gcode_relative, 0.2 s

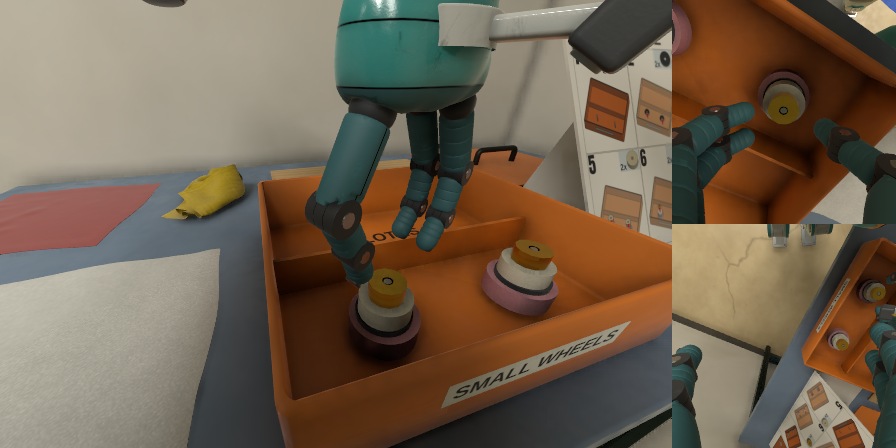R 293 -83 343, 0 0 -100, 0 100 0, 126, tips 0 -75 146, 12 74 147, -12 74 147. L 302 139 103, 2 1 -100, -100 3 -1, 46, tips 0 32 146, 12 -31 147, -12 -31 146. Base. Head 45 30. Camera 172 64 201, 61 61 -50, 71 -71 0

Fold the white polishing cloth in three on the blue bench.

T2 G91 G1 X5.4 Y-0.7 Z24.4 A0.0 B0.0 C0.0 S46.1
